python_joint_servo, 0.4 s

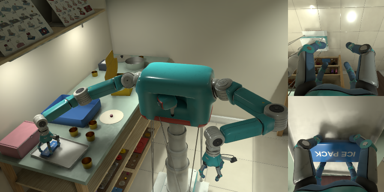R joints 30 71 -29 40 81 -78 12, 380 -731 20, 0 0 -100, 73 -68 0, 89, tips 0 -52 123, 51 0 123, 0 50 123, -49 0 123. L joints 75 67 -70 111 -88 86 104, 432 268 171, -1 0 -100, 72 69 0, 68, tips 0 41 123, 41 0 123, 0 -40 123, -40 0 123. Torso joints 459. Base. Camera 1254 321 1084, -79 -33 -52, -34 94 -8
right.servo_j([0.530, 1.234, -0.515, 0.692, 1.412, -1.361, 0.201])
right.gripper.move(0.089)
right.move_thumb(0.000, -0.052, 0.123)
right.move_index(0.051, 0.000, 0.123)
right.move_middle(0.000, 0.050, 0.123)
right.move_ring(-0.049, 0.000, 0.123)
left.servo_j([1.316, 1.163, -1.230, 1.936, -1.537, 1.500, 1.808])
left.gripper.move(0.068)
left.move_thumb(0.000, 0.041, 0.123)
left.move_index(0.041, 0.000, 0.123)
left.move_middle(0.000, -0.040, 0.123)
left.move_ring(-0.040, 0.000, 0.123)
torso.move(0.459)
base.move(0.000, 0.000, 0.000)

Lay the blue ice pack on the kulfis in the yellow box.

right.gripper.move(0.069)
right.move_thumb(0.000, -0.037, 0.122)
right.move_index(0.027, 0.000, 0.120)
right.move_middle(0.000, 0.026, 0.120)
right.move_ring(-0.027, 0.000, 0.120)
left.move_index(0.042, 0.000, 0.122)
left.move_middle(0.000, -0.041, 0.123)
left.move_ring(-0.041, 0.000, 0.123)
